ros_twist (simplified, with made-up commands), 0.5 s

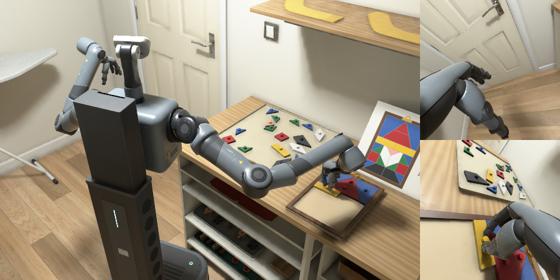R 285 -681 42, -2 0 -100, 82 57 -2, 5, tips 16 30 124, 25 59 125, 6 44 70, -13 41 63. L 450 426 228, 0 0 -100, -100 0 0, 96, tips 17 13 122, 29 -106 123, 6 -107 125, -18 -107 121. Base. Camera -999 -796 1105, 74 36 -57, 42 -91 -3

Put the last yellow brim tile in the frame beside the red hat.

right_twist: {linear: {x: 0.008, y: 0.010, z: 0.044}, angular: {x: 0.00, y: 0.00, z: -0.04}}
right_gripper: {position: 0.015}
right_thumb: {thumb_x: 0.001, thumb_y: -0.012, thumb_z: 0.000}
right_index: {index_x: 0.002, index_y: 0.014, index_z: 0.000}
right_middle: {middle_x: 0.000, middle_y: 0.000, middle_z: 0.006}
right_ring: {ring_x: 0.000, ring_y: -0.001, ring_z: 0.005}
left_twist: {linear: {x: 0.000, y: 0.000, z: 0.000}, angular: {x: 0.00, y: 0.00, z: 0.00}}
left_gripper: {position: 0.096}
left_thumb: {thumb_x: 0.000, thumb_y: 0.000, thumb_z: 0.000}
left_index: {index_x: 0.000, index_y: 0.000, index_z: 0.000}
left_middle: {middle_x: 0.000, middle_y: 0.000, middle_z: 0.000}
left_ring: {ring_x: 0.000, ring_y: 0.000, ring_z: 0.000}
cmd_vel: {linear: {x: 0.000, y: 0.000}, angular: {z: 0.000}}
